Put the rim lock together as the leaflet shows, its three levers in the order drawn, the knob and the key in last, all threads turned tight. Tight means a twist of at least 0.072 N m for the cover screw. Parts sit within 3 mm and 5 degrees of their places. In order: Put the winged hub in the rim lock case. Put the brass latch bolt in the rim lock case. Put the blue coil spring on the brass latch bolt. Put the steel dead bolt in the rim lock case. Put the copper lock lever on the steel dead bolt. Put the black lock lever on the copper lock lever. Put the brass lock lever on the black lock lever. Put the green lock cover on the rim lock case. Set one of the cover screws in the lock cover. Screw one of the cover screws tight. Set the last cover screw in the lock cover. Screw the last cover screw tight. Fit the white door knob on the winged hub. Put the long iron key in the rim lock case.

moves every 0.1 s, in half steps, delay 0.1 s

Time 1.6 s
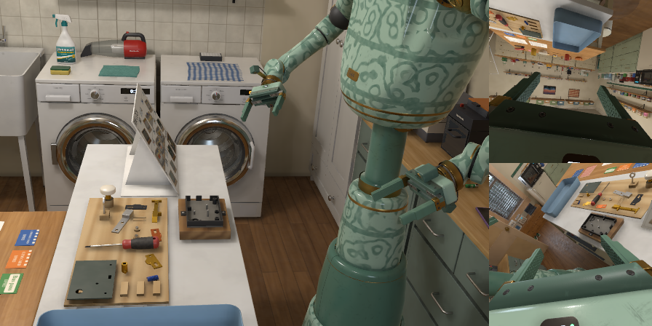C524 R518652680473546416420538546110e585578740 L580636512413540472527492404110e652553498

hold
R499498496498500501500
R500490477496500505500
R499474450491498512500e524524479
R498456426486498518500e542540460
R494440411484502525500e554548446
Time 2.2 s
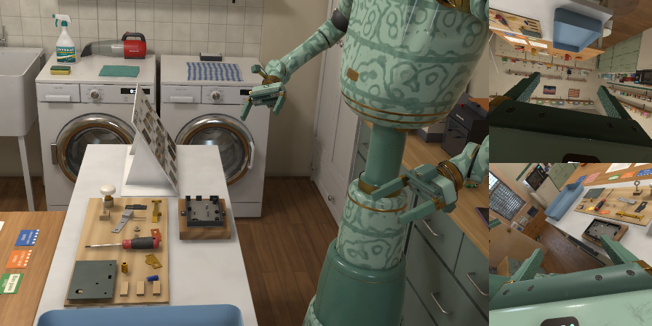C524 R517647670470539413417534544110e590583736 L580636512413540472527492404110e652553498

R488424413483506531500e564550433
R482414428487512535500e570548421
R477410450491518537500e570542413
R475416474496522534500e565532414
R478428494499522528500e556524419
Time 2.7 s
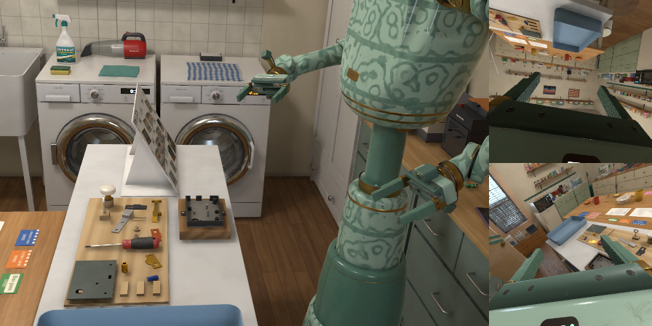C524 R512626654451519415415513551110e607594716 L580636512413540472527492404110e652553498

R484444505503520523500e546514432
R489462509504516515500e532508450
R492480506502510506500e516504472
hold
hold
